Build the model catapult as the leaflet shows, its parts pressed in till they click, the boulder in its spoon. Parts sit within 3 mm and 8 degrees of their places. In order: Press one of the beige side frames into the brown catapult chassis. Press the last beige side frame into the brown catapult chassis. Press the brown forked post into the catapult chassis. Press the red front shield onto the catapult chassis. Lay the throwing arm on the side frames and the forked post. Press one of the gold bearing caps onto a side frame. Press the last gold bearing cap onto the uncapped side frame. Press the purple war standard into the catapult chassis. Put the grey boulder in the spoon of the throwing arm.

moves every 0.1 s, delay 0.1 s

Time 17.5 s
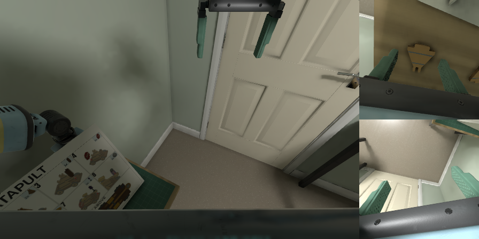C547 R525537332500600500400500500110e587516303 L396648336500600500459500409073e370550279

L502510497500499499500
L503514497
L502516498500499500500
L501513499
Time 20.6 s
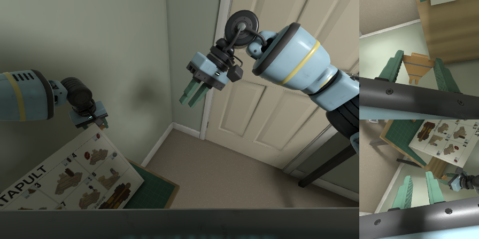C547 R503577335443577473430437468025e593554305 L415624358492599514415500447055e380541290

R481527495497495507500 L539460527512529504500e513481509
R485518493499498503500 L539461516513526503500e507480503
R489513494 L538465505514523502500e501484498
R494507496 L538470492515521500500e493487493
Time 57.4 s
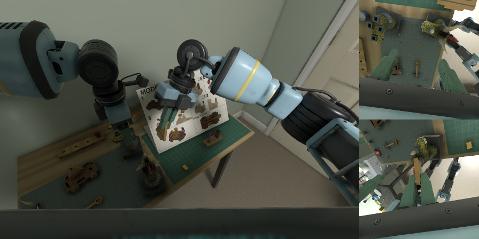C547 R487591328463587468577548542007e575561308 L459590323500600500549500413072e392523296

B496522567
B496523572
B495523575
B495524575
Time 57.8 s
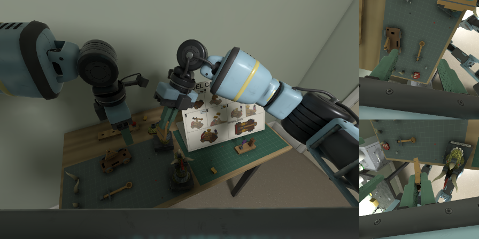C547 R487591328463587467577548542007e577561307 L459590323500600499549500413072e393523297

B496524574
B496523571
B496521566
B497518558
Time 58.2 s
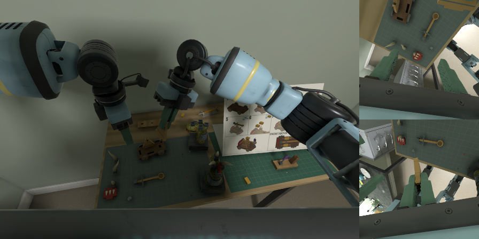C547 R487591328463587468577548542007e576561307 L459590323500600499549500413072e393523297

B498516549
B498513539
B498509528
B499505516
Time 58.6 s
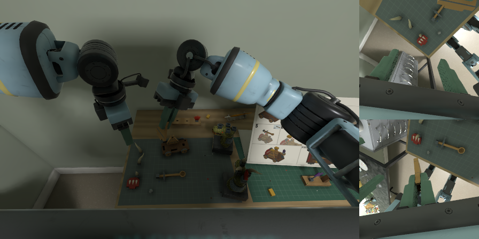C547 R488591328463587468577548542007e575561308 L459590323500600500549500413072e391523295

hold
hold
hold
hold
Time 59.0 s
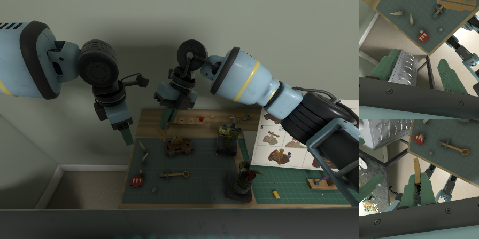C547 R487591328463587468577548542007e573561309 L459590323500600499549500413072e389523294

hold
hold
hold
hold
R502504502501496499500
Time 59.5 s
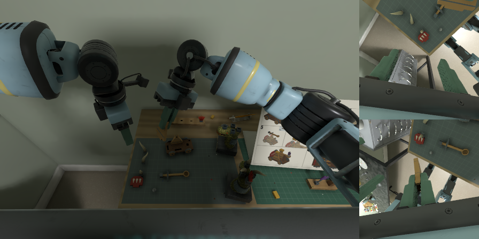C547 R487591328463587468577548542007e573561309 L459590323500600499549500413072e390523294

R503510504503491497500
R505517508505484495500
R508523512507478494500
R510529515510472494500
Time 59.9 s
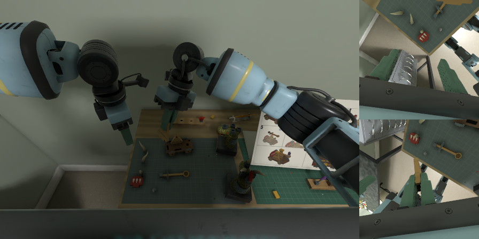C547 R489596330471590467572543554007e570560310 L459590323500600500549500413072e389523294

R511533517513468494500
R511534519514466495500
R510534520514466497500
R509534521515467499500
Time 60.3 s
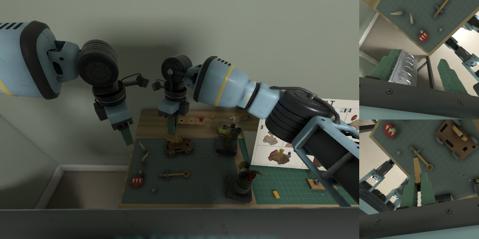C547 R494610337494597475541526588007e562560310 L459590323500600499549500413072e390523294

R508533520514468500500
R506531517512472501500
R504531514510477502500
R503532509506485502500
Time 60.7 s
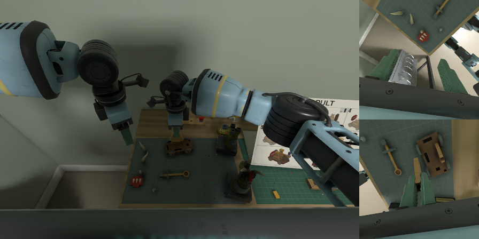C547 R497624345502600494495506600007e562563309 L459590323500600500549500413072e390523294

R502531504503493502500
R500526501
R500518501
R499509500500500500500
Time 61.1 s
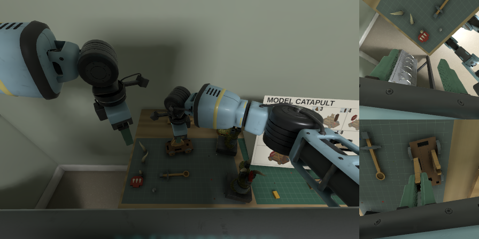C547 R498637348500600500481500598007e562569308 L459590323500600499549500413072e389523294

hold
hold
hold
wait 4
R500504500500500499500
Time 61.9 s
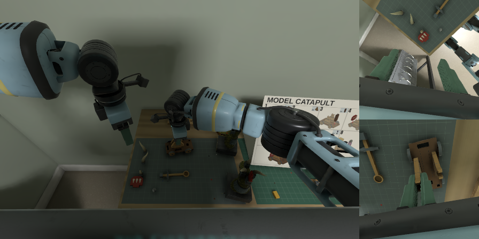C547 R498640348500600500481500598007e562570307 L459590323500600499549500413072e390523294

R499508500
R500510500500500499500
R502509500
R502507500
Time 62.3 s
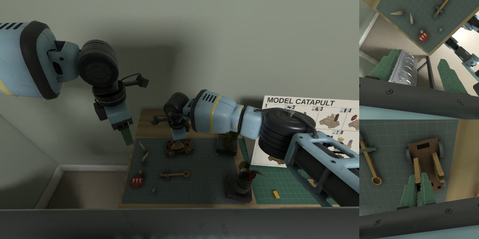C547 R498643348502600500481500598007e560571307 L459590323500600499549500413072e390523294

R502506500
R502506500
R501506500
R500507500
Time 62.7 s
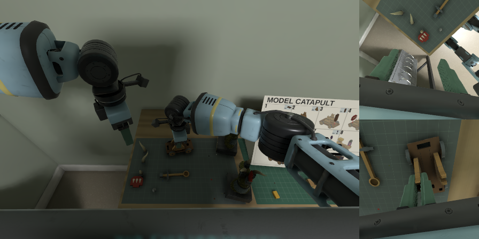C547 R499646348501600500481500598007e560572306 L459590323500600499549500413072e390523294

R500507500
R500509500
R500512500
hold
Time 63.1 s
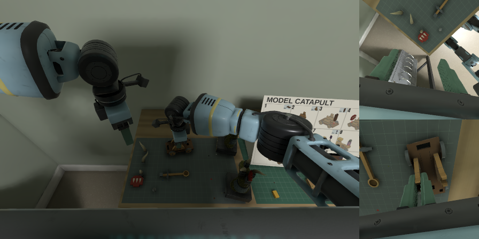C547 R498647349501600500481500598007e559573307 L459590323500600500549500413072e389523295

R500511500
R500507500
R500502500
R500501500
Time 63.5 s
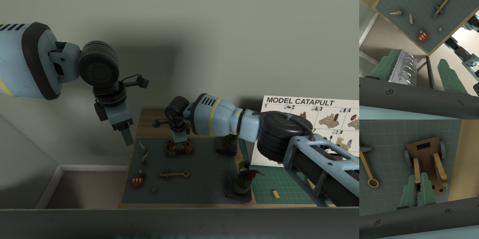C547 R498646348501600500481500598007e559573306 L459590323500600499549500413072e390523294

hold
hold
hold
R500500500500500500510
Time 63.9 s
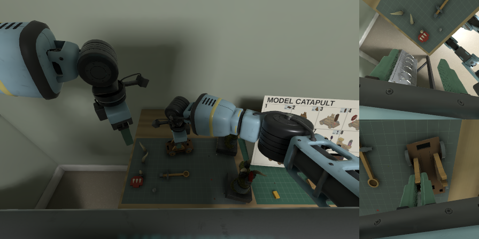C547 R499646348501600500481500598007e560573306 L459590323500600500549500413072e389523294

R500499500500500500508
hold
R500498500
R500490500
R501482500500501500500
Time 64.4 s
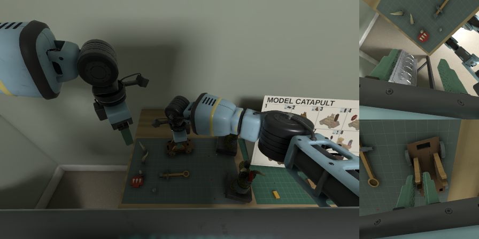C547 R499645348501600500481500598015e560572306 L459590323500600500549500413072e390523294

R504477499500503500500
R510477497499507500518
R522477494499516500500
R535477491500525500500
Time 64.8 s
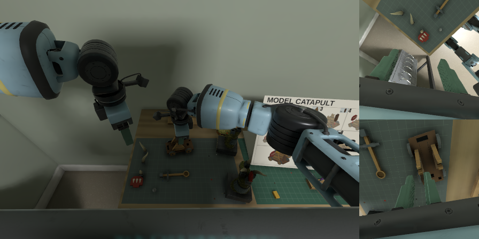C547 R502635347501600500489500599025e565568308 L459590323500600500549500413072e390523294

R546479489500531500500
R551481487499535500500
R553484487499537500500
R554487487499538500500
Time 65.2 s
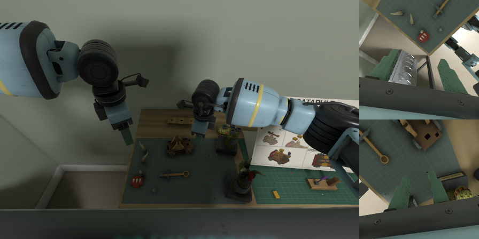C547 R522626342501600499537500593033e585565305 L459590323500600500549500413072e389523294

R555490486499538500500
R556492486500537500500
R557495486500537500500
R557497486499538500500
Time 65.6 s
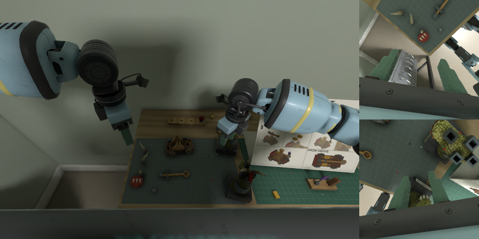C547 R547621336500600500582500558033e608564295 L459590323500600500549500413072e389523294

R557499486499538500500
R557500486500537500500
R558501486500537500500
R559502485499537500500
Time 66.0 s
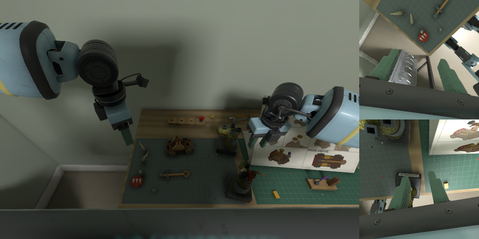C547 R572621329500600500600500503033e626561279 L459590323500600500549500413072e389523294

R558502486499537500500
R558502486500537500500
R558503486500537500500
R558503485500537500500
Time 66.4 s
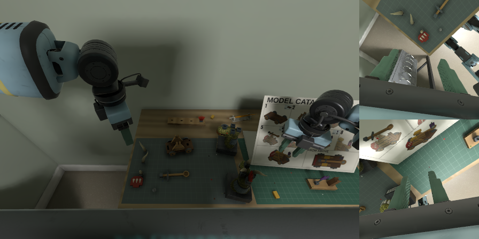C547 R598622323499600500586500448033e638557261 L459590323500600500549500413072e389523294

R557503485500537499500
R557504485499537499500
R556505486500537500500
R554506486500535500500
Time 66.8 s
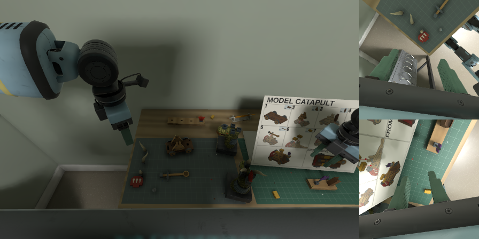C547 R623623316500600499544500410033e643551246 L459590323500600500549500413072e390523294

R549508487500531500500
R541510489500527500500
R527513493500518500500
R515515496500510499500
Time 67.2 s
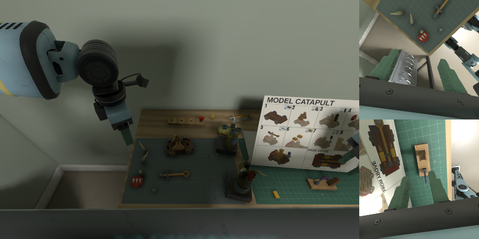C547 R643627311500600500500500400033e645547238 L459590323500600500549500413072e389523294

R506516499
R502515500500501500500
R500509500
hold
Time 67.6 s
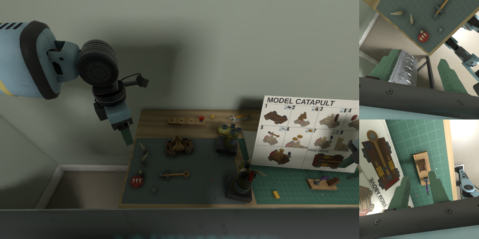C547 R646634310500600500494500400033e645548239 L459590323500600499549500413072e390523294

hold
R499506498
R499513496500499500500
R500519496
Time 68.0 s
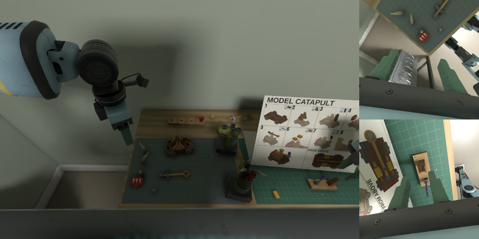C547 R646636310500600500494500400033e645549239 L459590323500600500549500413072e390523294

R500522497
R500522498
R500519499
R500514500
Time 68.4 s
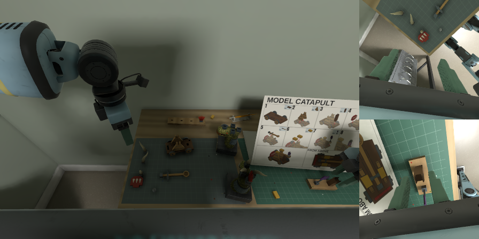C547 R646645308500600500495500400033e644551241 L459590323500600499549500413072e390523294

R500510500
R500505500
hold
hold
